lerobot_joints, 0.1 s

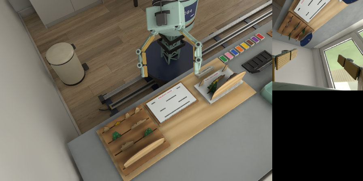R joints 49 27 142 -22 -44 -153, 575 -498 343, 70 -42 -58, 66 69 30, 176. Torso joints 149. Camera 895 -783 965, -47 21 -86, 54 84 -8
{"j1.pos": 49.2, "j2.pos": 27.3, "j3.pos": 141.6, "j4.pos": -21.7, "j5.pos": -43.9, "j6.pos": -153.3, "grip.pos": 100, "t1.pos": 148.5}

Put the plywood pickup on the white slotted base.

{"j1.pos": 49.2, "j2.pos": 27.3, "j3.pos": 141.6, "j4.pos": -21.7, "j5.pos": -43.9, "j6.pos": -153.3, "grip.pos": 77, "t1.pos": 148.5}
